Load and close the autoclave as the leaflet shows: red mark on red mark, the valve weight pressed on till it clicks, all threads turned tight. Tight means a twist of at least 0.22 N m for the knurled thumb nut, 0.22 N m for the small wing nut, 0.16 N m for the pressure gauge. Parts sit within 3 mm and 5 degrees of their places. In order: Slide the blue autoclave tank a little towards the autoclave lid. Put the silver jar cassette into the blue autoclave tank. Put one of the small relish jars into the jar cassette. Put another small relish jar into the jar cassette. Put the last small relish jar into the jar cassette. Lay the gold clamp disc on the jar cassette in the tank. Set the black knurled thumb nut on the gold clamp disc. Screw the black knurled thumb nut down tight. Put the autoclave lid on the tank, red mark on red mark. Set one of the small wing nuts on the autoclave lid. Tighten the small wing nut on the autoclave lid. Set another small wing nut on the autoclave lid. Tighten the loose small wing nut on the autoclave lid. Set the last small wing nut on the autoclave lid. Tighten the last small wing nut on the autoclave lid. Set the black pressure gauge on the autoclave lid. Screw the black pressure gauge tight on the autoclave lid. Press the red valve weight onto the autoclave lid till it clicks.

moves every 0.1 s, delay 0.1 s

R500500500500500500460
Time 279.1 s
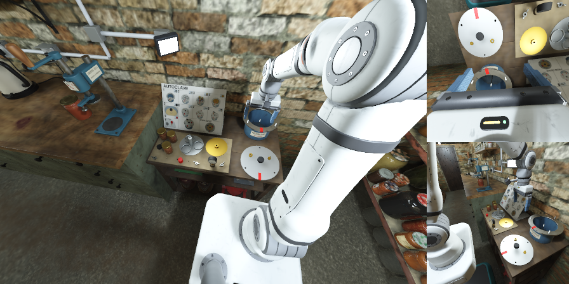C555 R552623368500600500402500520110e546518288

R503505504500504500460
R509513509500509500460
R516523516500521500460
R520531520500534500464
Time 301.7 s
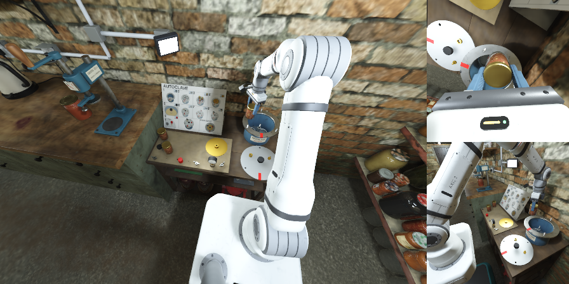C555 R557640404499600500465500594053e550538322

R563510506500501500500
R547520504
R528525503
R511521501
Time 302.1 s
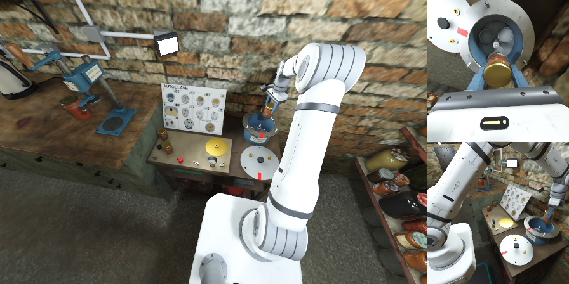C555 R583644406499600500466500594053e563545327

R502511500
hold
hold
hold
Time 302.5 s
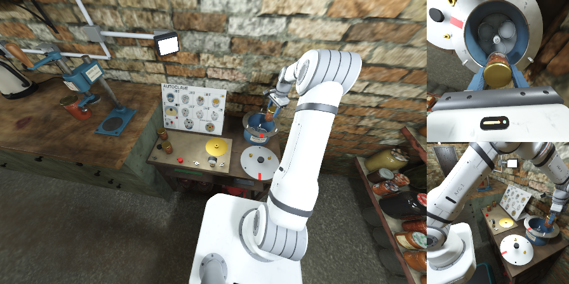C555 R585649407500600500466500594053e564546328

hold
R499498500
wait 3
R500508500
R500519500
R500532500
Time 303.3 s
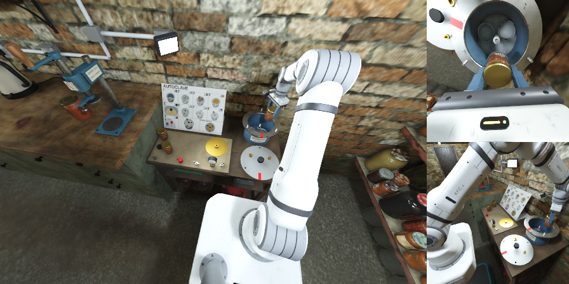C555 R585650407500600500466500594053e564548330

R501538500
R500543499
R501543499
R500541500
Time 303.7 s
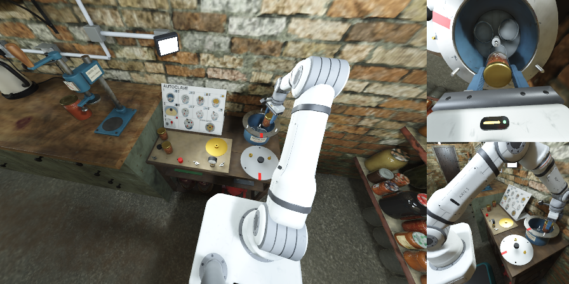C555 R585666407500600500466500594053e566555335

R501537500
R500528500
R500519500
R500512500
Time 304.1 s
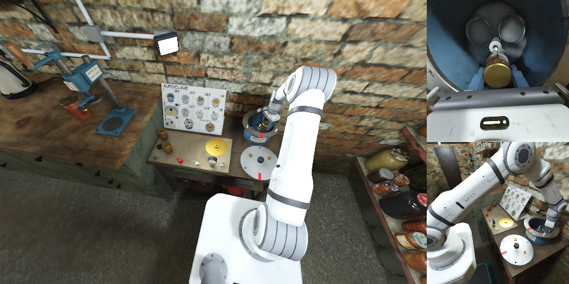C555 R585680407500600500466500594053e567561339

R500511499
R500506499
hold
hold
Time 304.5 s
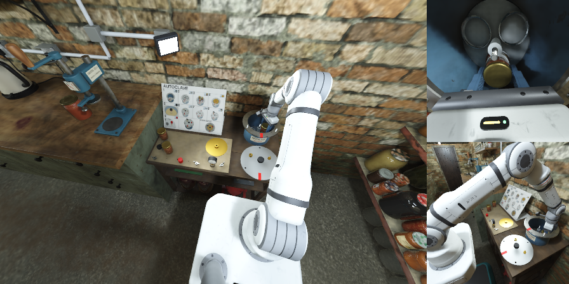C555 R586684407500600500466500594053e568564341

R500501499500500500519
R500499499
R499492499
R498482499
R494465499
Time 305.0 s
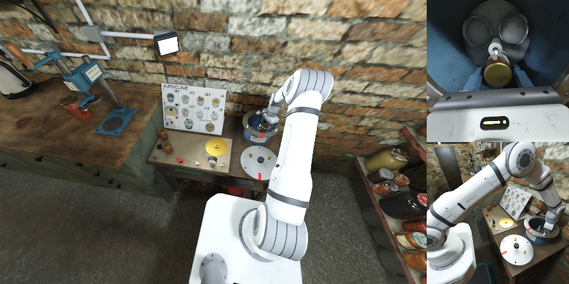C555 R585681407500600500466500594072e567561339

R488452497
R473445495
R458448490
R445459487499498500500
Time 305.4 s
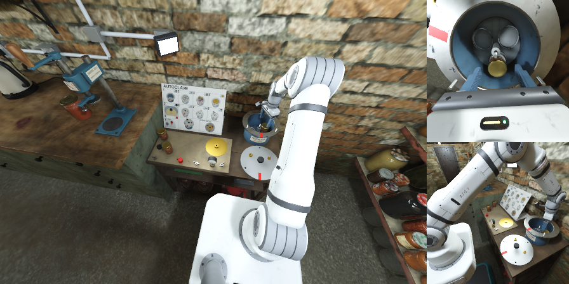C555 R578663406500600500466500594072e563552334

R437472485499495500500
R432485484500491500500
R429494483500488500500
R429501482500486501500
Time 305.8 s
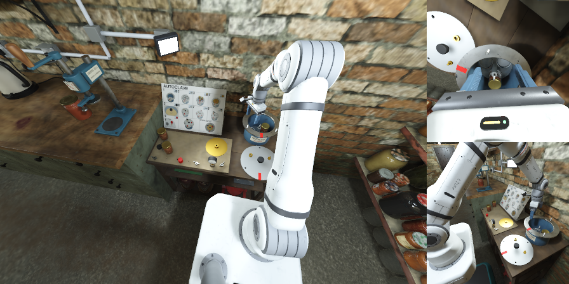C555 R549653399501600500456500590072e547539324

R429506483499484501500
R429508483500483501500
R429509483500482500500
R429509483500481500500
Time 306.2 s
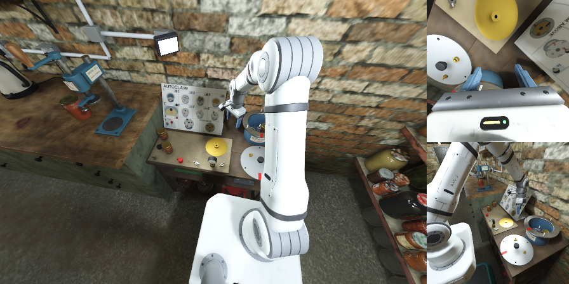C555 R521656391500600500436500577072e533538321

R430509483500480501500
R429509483500480501500
R430509483500480501500
R429509483500481500500
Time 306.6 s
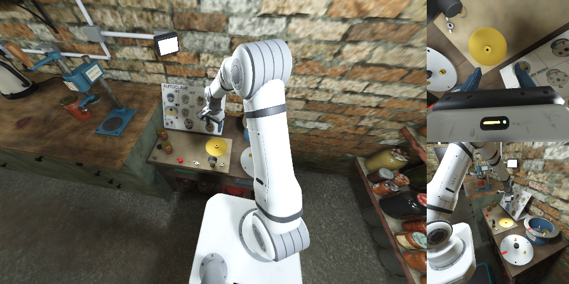C555 R496659385500600500420500560072e523539320

R429510483499481500500
R429509483500482501500
R430510483500483501500
R430509484500485501500
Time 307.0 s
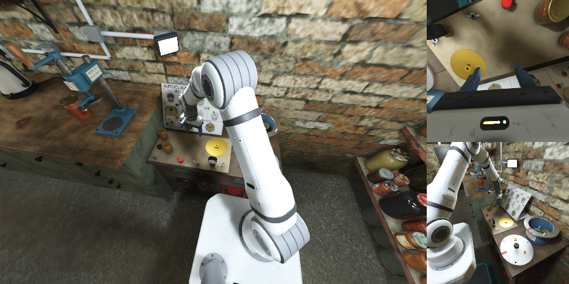C555 R465664377500600500406500534072e504545318

R430510484500486500500
R432511484500489501500
R437512484500492501500
R451511488
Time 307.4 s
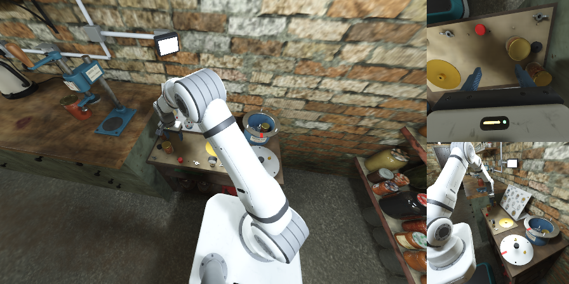C555 R438668371500600500402500519072e489555316

R467510492
R484506496
hold
hold
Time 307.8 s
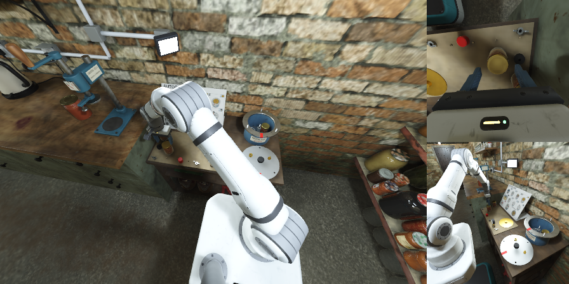C555 R429671369500600500402500518072e484559316

hold
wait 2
R501500501
hold
hold
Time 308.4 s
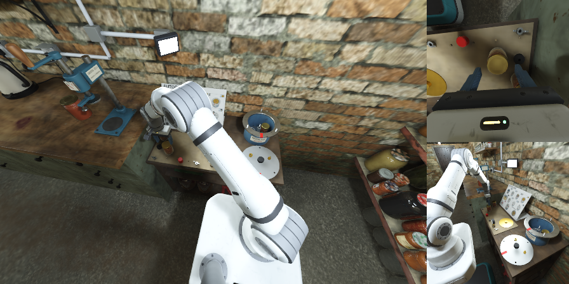C555 R429671369500600500402500518072e484559316

hold
R500507499
R500516499
R500525499
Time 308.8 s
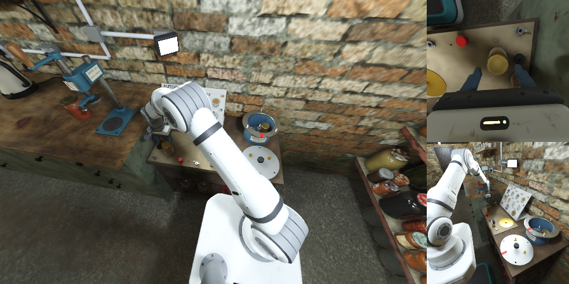C555 R429673369500600500402500518072e483561317

R500527500
R500524500
R500517500
R500508500
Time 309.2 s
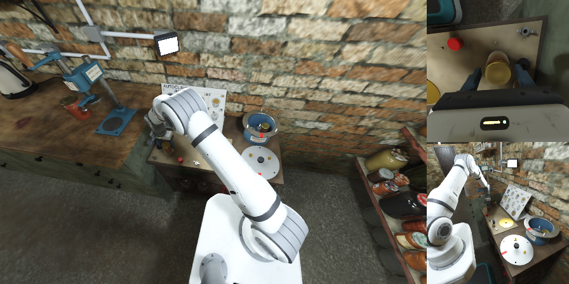C555 R429683369500600500402500518072e481566319

hold
hold
R501500499500499500460
R500500499500499500460
R500500500500500500460
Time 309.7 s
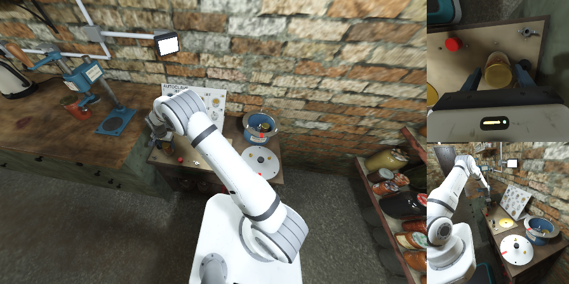C555 R429684368500600500402500517069e481566319

R500499500500501500460
R501500500500500500460
R500500500500500500490
R500498500500500500490
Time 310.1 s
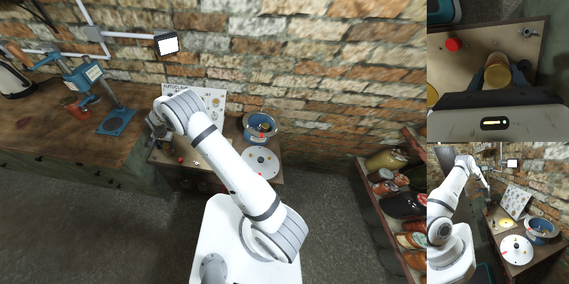C555 R429684369500600500402500518054e481566319

R502490501500500500490
R508480503500499500500
R524470507500496500500
R541467512500493500500
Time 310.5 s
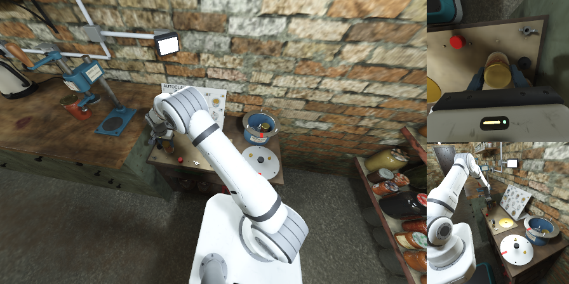C555 R433677370500600500401500516054e485561318

R556468518500490500500
R563472520500488500500
R566476520500486499500
R567479520500484499500
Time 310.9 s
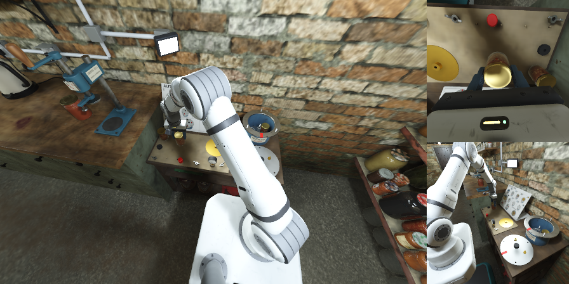C555 R456666377499600500400499500054e499549319

R568481520500482499500
R569482521500482500500
R569483521500481500500
R569483520500481500500
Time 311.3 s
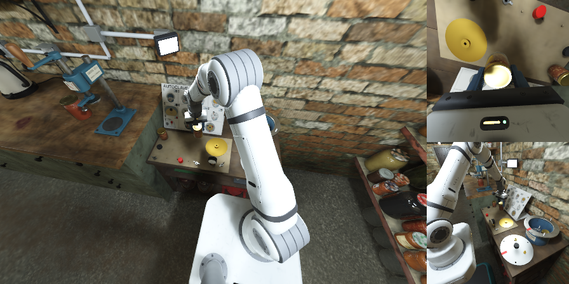C555 R483659386499600500403499475054e515542321

R569484520500481499500
R568483521500481499500
R568483521500481499500
R568484521500481500500
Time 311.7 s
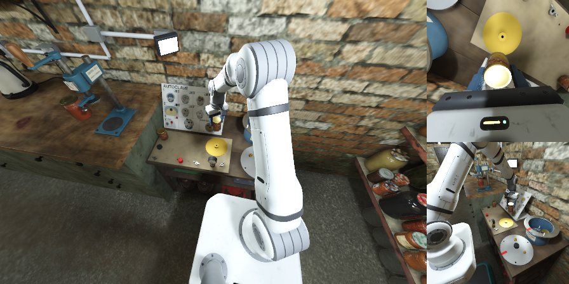C555 R511653394500600499413499451054e529539322

R569484521501482500500
R569485521501483500500
R569485521500485499500
R568488521500487499500
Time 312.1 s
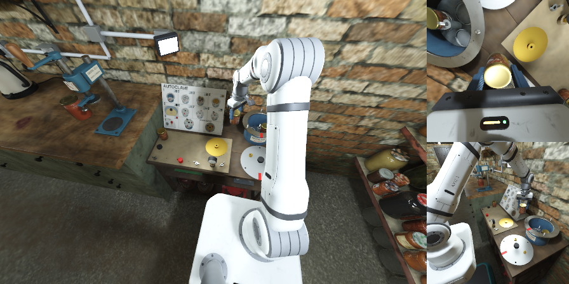C555 R538647402499600500427499432054e542539324

R566492521500489499500
R561497518500492500500
R547503514
R530509509
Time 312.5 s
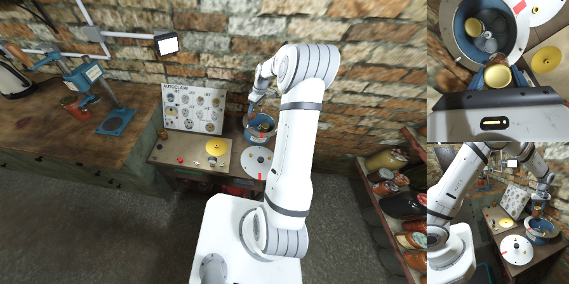C555 R562646410499600499435499424054e553544329

R513507504501499499500
hold
hold
hold
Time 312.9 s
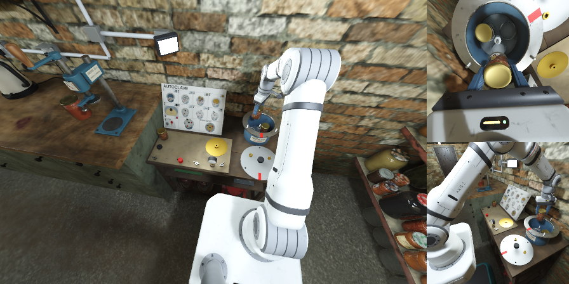C555 R565648411500600500436500423054e555546330

hold
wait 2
R499499499
hold
hold
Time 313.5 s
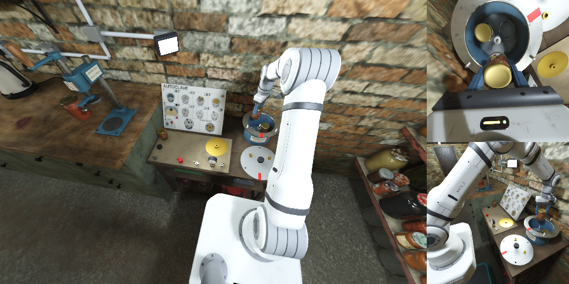C555 R565648411500600500436500423054e554546330

hold
R500508500
R500519500
R500532499
R500539499
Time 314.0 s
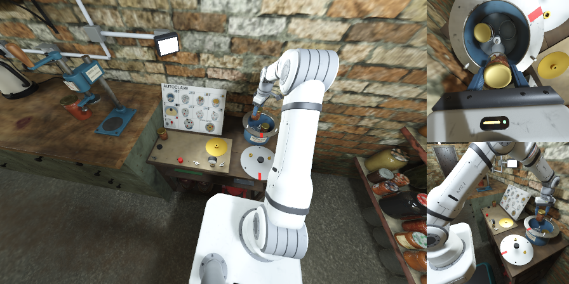C555 R565653411500600500436500423054e555548332

R500542499
R500543499
R499541499
R499537499
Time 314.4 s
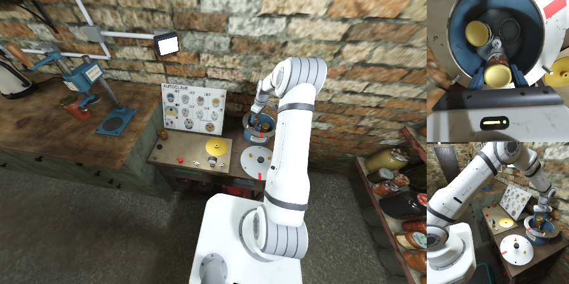C555 R565671410500600500436500423054e556557338

R500527499
R500519499
R500513499
R500510500
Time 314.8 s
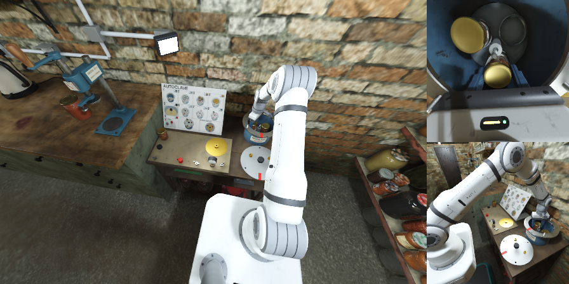C555 R565682410500600500436500423054e556562342

R500506500
hold
hold
R500500500500500500518
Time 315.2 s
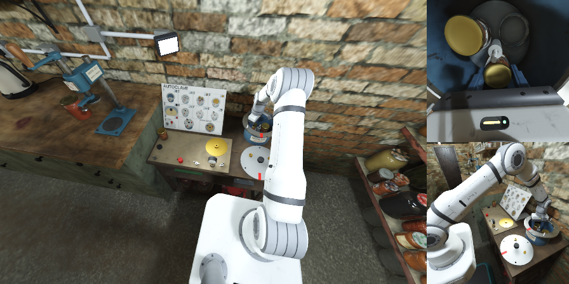C555 R565684411500600500436500423054e556563343

R500497500
R500491500
R500482500
R500466500
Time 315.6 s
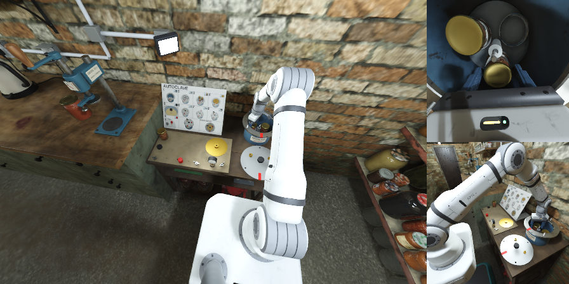C555 R565681411500600500436500423072e556561341

R498452500
R489444499
R477448497
R459460496499499500500
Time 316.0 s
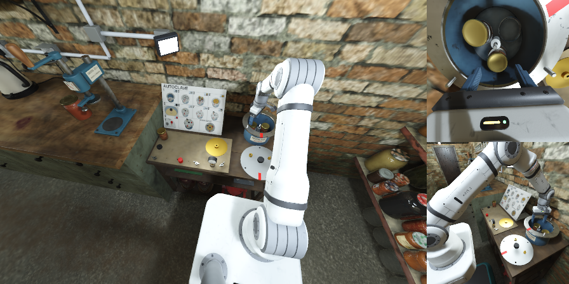C555 R562663410500600500436500423072e553550334

R444472495
R433485494500499500500
R429493494500499500500
R429501493
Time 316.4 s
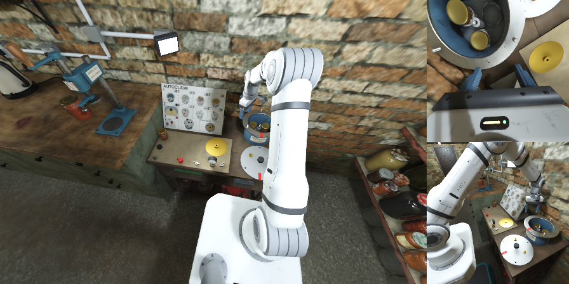C555 R540653408501600500437500423072e541545330

R429505494500499501500
R430508493500498501500
R430508494
R429509494
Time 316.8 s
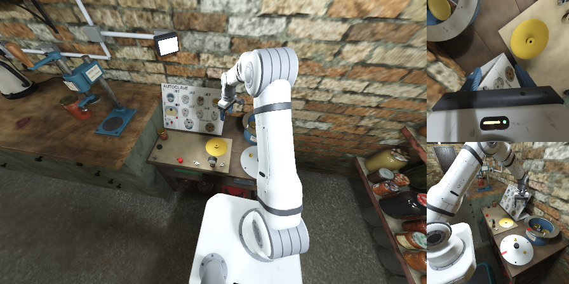C555 R512655405500600500438500421072e527547329

R429510493500499500500
R429510493
R430510493500498501500
R430510494
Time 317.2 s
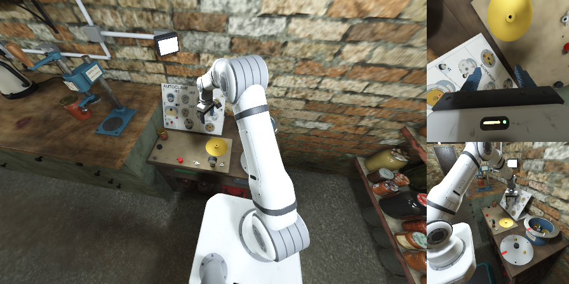C555 R483659402501600500439500421072e512553330

R430510494500499501500
R430510493500499500500
R430511493
R430511493
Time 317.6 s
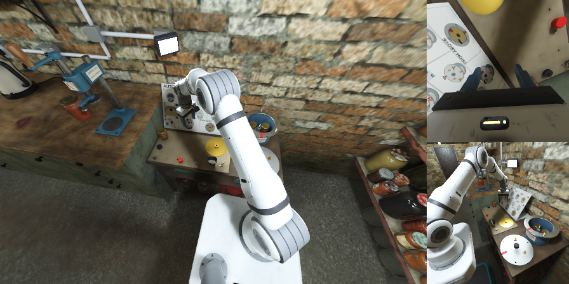C555 R455663400501600500441500419072e497564330

R430511493500499501500
R433512494
R438512494
R452512496
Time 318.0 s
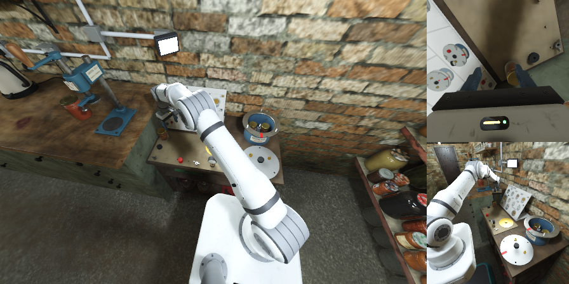C555 R428667397500600500441500419072e483582330

R467510497
R485506499
hold
hold
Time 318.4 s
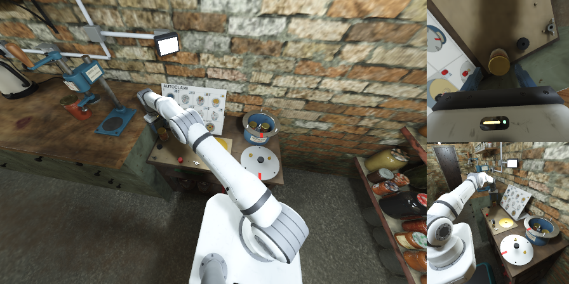C555 R417671396500600500441500419072e478592329

R500499500
hold
R499504500
R498511500
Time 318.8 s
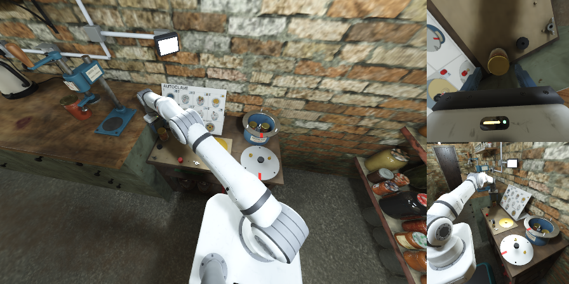C555 R416671396500600500441500419072e478592329

R497520500
R498526500
R499526500
R500520500
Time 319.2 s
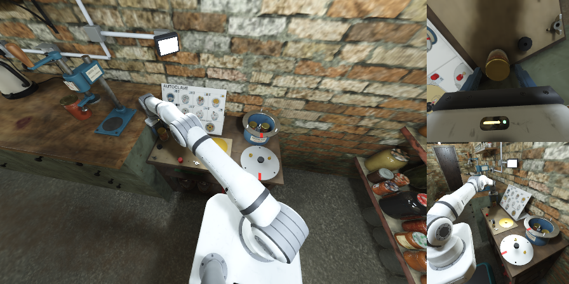C555 R416680396500600500441500419072e477599330

R500512500
R500505500
hold
hold
